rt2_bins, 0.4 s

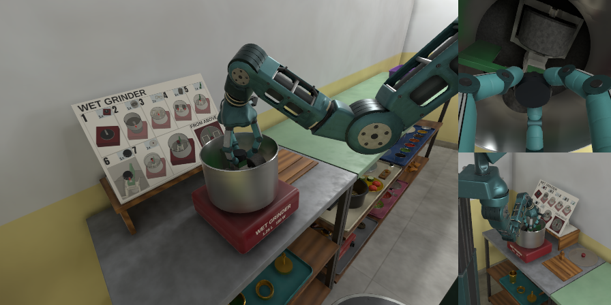R 208 474 214, -1 0 -100, -84 -55 1, 33, tips 0 -23 151, 17 10 151, -27 16 152. Base. Camera -311 418 514, 86 15 -49, 10 -99 -12

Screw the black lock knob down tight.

0 128 128 128 128 127 44 224 128 128 128 128 128 128 128 128 128 128 128 128
